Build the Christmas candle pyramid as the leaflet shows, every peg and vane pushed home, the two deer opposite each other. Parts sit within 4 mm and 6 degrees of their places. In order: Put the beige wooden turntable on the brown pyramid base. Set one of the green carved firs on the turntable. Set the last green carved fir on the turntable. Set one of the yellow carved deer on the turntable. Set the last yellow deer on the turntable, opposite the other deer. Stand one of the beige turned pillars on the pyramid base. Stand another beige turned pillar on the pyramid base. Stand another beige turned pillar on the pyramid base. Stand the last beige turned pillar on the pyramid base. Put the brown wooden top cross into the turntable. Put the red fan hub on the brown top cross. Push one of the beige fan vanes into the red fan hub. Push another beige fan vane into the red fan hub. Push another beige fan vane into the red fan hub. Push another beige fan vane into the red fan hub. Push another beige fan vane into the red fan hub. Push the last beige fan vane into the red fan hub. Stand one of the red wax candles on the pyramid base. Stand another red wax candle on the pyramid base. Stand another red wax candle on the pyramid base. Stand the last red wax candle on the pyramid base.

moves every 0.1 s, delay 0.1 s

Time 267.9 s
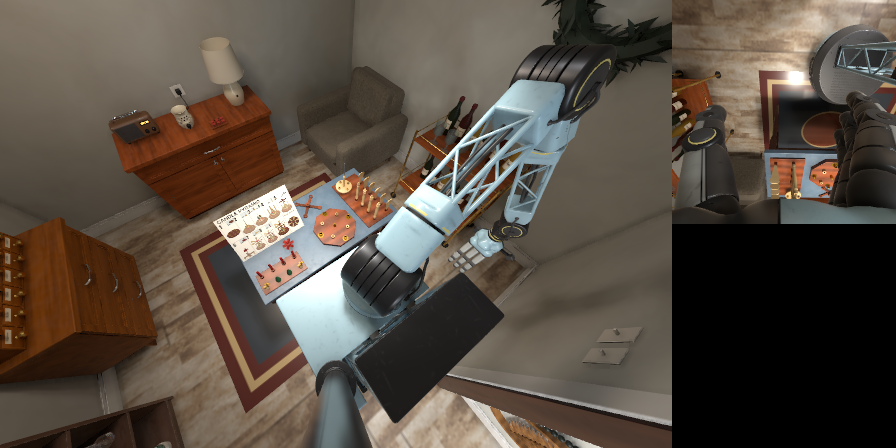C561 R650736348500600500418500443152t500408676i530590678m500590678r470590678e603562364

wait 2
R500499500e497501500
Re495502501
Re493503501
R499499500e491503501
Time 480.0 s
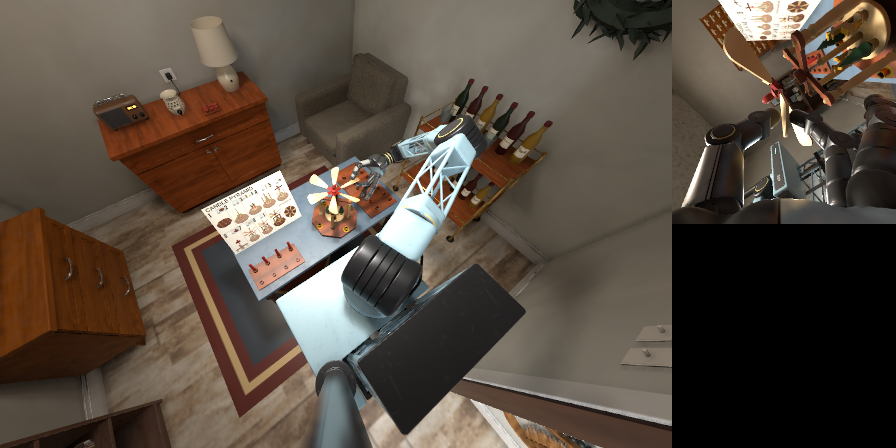C561 R523718439417521448545580460011t500483675i530612667m500517677r470611667e594622394

Ri500510492
hold
Ri500502498r500504497
Ri500504496
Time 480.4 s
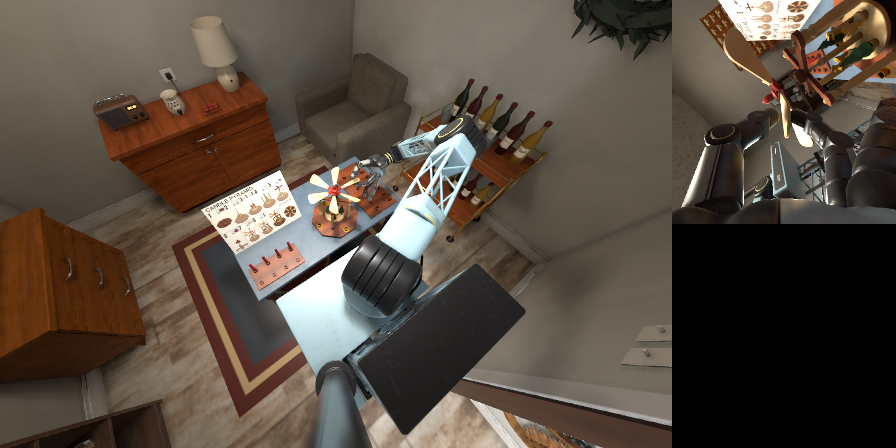C561 R523718439417521448545580460012t500481676i530621660m500517678r470622659e594622394

hold
R505499502t500496500m500503500
R513497506t500493500m500506500
R519492505499499498500t500490500i500503497m500510500
R521487496498497494500t500491500m500509500
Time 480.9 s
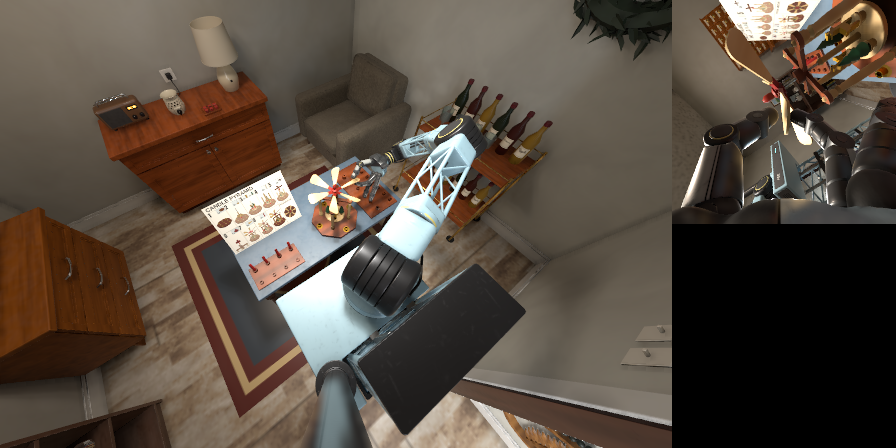C561 R525718440417521448545580460017t500479676i530621660m500519678r470625657e594622394

R512480485496495489500t500493500e502466496
R496476475493494483500e496450496
R477474472492494478500i500503497e481438502
R459475474492494475500m500501500e462433509
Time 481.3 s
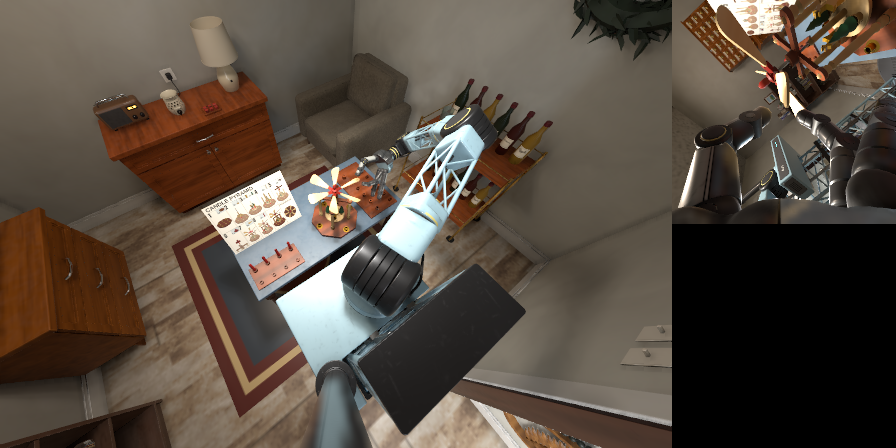C561 R530711435423529443558570458034t500470676i530620661m500528678r470625657e594610393

R446479477493494474500e448439514
R440484479494495475500i500503497e440446514
R438487481495497476500e437454513
R438491481496498477500i500503497e436461510
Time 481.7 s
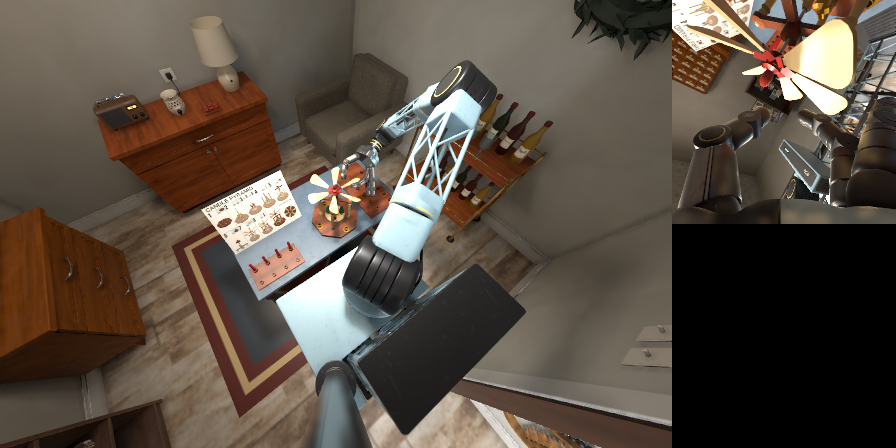C561 R511703425441547434581540457036t500469676i530619662m500528678r470625657e576584397

R439495479497498478500i500507494e436467508
R440500477497499479500i500507494e436475507
R441504475498499480500e438480505
R443509473499500482500
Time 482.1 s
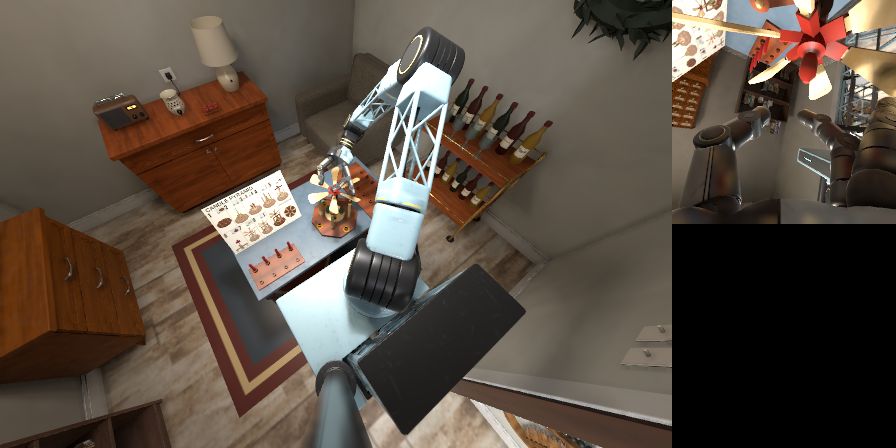C561 R486701416459559430590511457036t500469676i530622660m500529678r470625657e550571400

R445513471500500484500
R448518468501501487500e447497502
R450522467501502489500e454502502
R454525467501503491500e459507503
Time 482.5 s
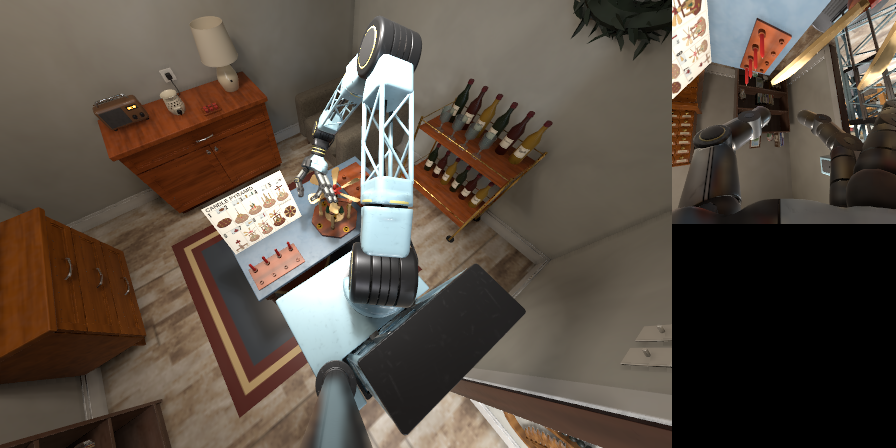C561 R463707404474566429589489457036t500469676i530625657m500529678r470625657e526567402

R456529467501503493500e462511503
R458534467502504497500e469517505
R461536468502505500500e476522507
R465539468502505502500e485528510
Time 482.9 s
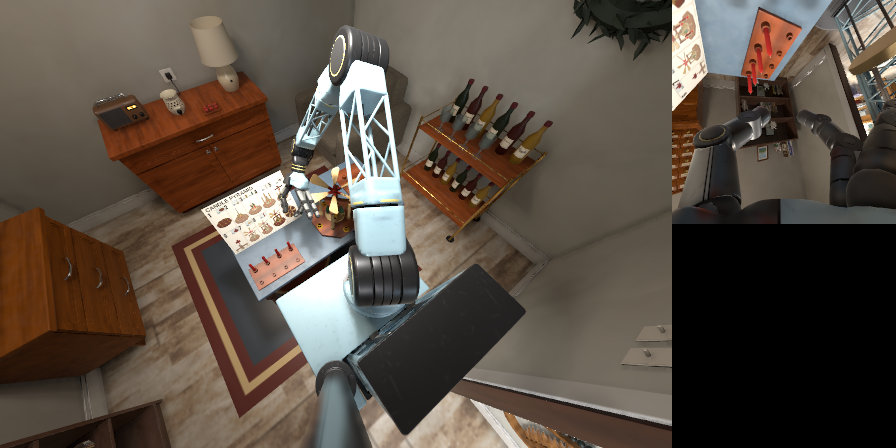C561 R445719390478569431586481453036t500469676i530625657m500529678r470624657e510572403

R466542469502506505500
R467544470502507507500
R470544472502508509500
R472545473502507510500e515555517
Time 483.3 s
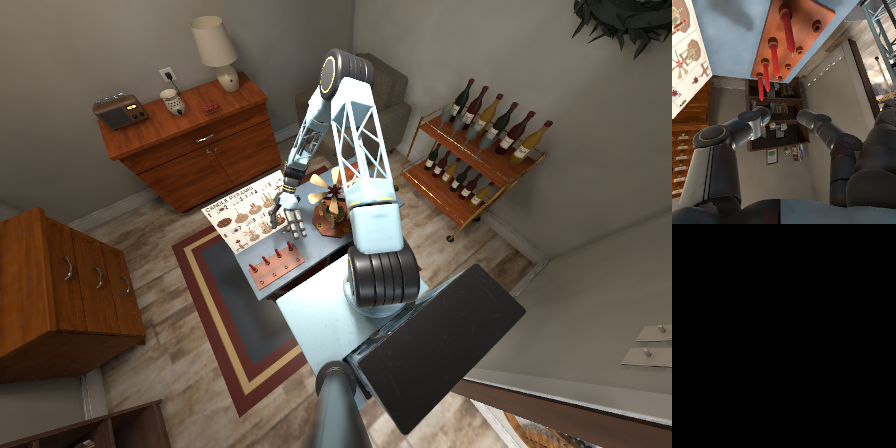C561 R430736377469568434583486446036t500469676i530625657m500529678r470624657e505587408

R476542476502507509500e519558515
R481533481501506507500e515547510
R488521487501504505500e510530505
R494509494e508516503
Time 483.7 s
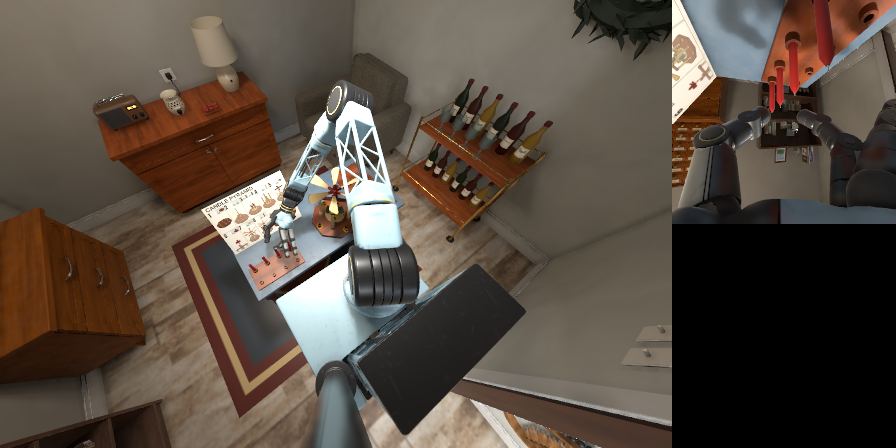C561 R419753366456565438579495439036t500469676i530625657m500529678r470624657e509608413

Re504504501
hold
hold
hold
